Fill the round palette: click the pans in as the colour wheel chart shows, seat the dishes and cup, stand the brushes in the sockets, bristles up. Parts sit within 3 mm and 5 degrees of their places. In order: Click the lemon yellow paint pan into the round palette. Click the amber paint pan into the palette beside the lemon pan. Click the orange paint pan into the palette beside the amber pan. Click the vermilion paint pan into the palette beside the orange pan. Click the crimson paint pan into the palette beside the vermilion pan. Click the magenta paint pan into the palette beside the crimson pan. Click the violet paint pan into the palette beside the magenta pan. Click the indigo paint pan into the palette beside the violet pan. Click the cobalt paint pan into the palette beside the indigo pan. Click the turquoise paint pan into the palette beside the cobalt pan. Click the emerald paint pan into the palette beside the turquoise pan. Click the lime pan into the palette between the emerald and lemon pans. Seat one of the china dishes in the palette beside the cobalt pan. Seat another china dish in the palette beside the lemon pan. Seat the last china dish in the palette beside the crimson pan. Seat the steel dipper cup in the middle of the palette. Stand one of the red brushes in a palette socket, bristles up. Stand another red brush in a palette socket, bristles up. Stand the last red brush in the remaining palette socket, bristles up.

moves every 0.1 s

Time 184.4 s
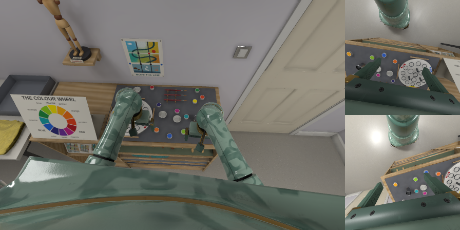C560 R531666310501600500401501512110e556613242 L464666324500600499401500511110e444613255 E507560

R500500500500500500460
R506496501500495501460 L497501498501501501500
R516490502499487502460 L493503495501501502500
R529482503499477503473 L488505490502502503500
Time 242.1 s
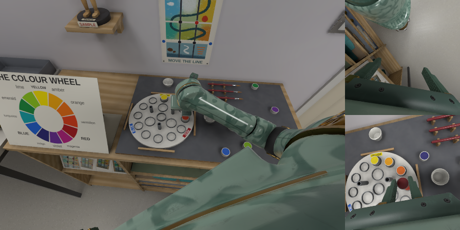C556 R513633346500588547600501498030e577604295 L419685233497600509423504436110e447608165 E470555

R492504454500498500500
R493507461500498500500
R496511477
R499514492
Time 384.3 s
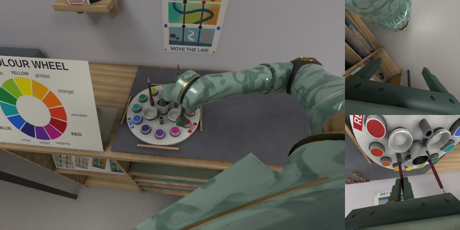C556 R505604348489570570401500484008e581569325 L422685227497600509423503436110e452606161 E470555

R500503500
R500504500
R500504500
R500503500
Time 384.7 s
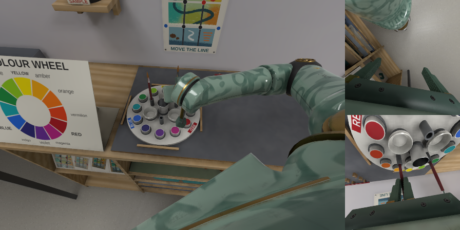C556 R505606348489570570401500484008e581570325 L422685227497600509423503436110e452606161 E470555

hold
hold
hold
R501506500
R501513500e500502499
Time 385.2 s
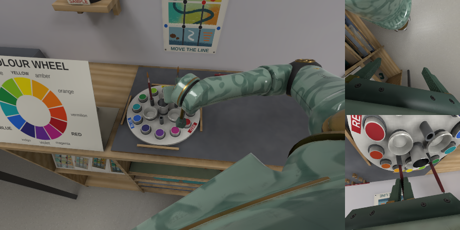C556 R505607348489570570401500484008e582571324 L422685227497600509423503436110e452606161 E470555

R501514500e500502499
R500512500
R501509500
R501505500
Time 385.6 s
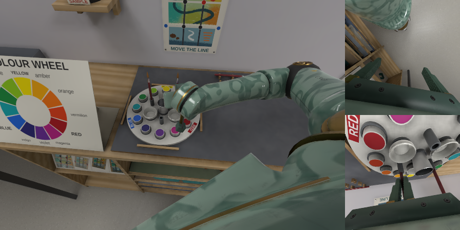C556 R505613348489570570401500484008e582572324 L422685227497600509423503436110e452606161 E470555

R501502500
R501501500
hold
hold
R501500500500500500518
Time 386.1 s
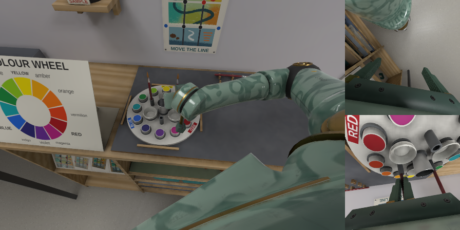C556 R505614348489570570401500484008e582572324 L423685227497600509423503436110e452606161 E470555

hold
hold
hold
hold
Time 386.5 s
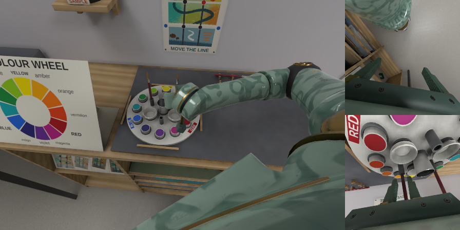C556 R505614348489570570401500484026e582572323 L422685227497600509423503436110e452606161 E470555

hold
hold
hold
hold
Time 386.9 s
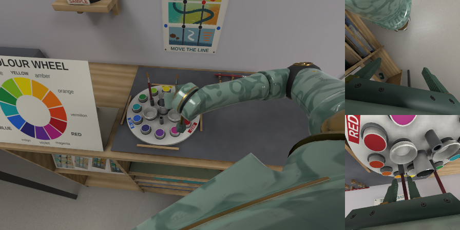C556 R505614348489570570401500484026e582572323 L422685227497600509423503436110e452606161 E470555

hold
hold
hold
hold
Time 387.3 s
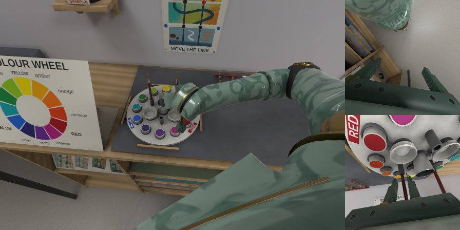C556 R505614348489570570401500484026e582572323 L422685227497600509423503436110e452606161 E470555

R501491491
R505483483499502500500
R520486480492510499500
R535493482484518498500e510488501
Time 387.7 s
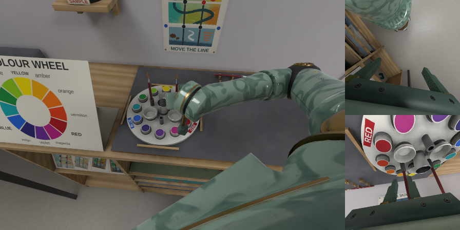C556 R509609342493574567400499490026e583572323 L423685227497600509423503436110e452606161 E470555

R543497488480522499500
R546499494479524501503
R546501501479525503500
R543501507479525504500
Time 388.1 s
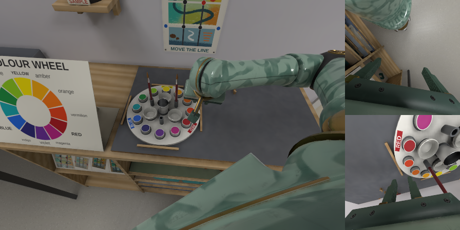C556 R528609339510591541403499525029e595561321 L422685228497600509423504436110e452606161 E470555

R539501513480525507500
R535500518481524509500
R531500523482524510500
R526500528484524512500
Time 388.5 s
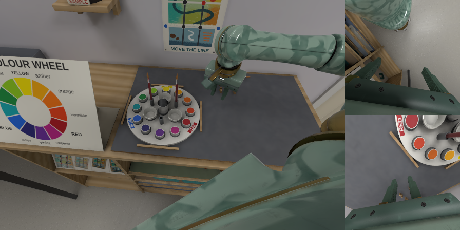C556 R544609346506599508420500560029e607551315 L422685228497600509423503436110e452606161 E470555

R522500531485524514500
R519500533486523515500
R517500535488523516500
R515501536490524517500
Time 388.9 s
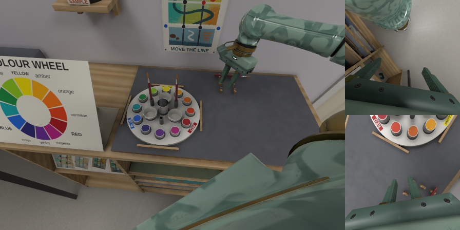C556 R553609361482598488446500584029e609549313 L422685227497600509423503436110e452606161 E470555

R513501538491524518500
R512502539493524519500
R512502540495524519500
R513504540497524520500
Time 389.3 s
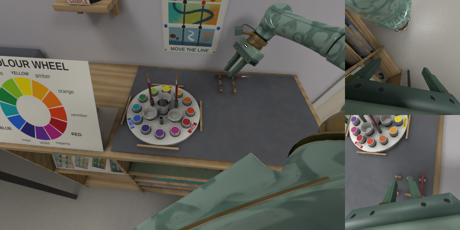C556 R559609379450586490481500598029e606553315 L422685227497600509423503436110e452606161 E470555

R514509537499523519500
R513515532500521517500
R507518519500513510500
R502519505500504503500
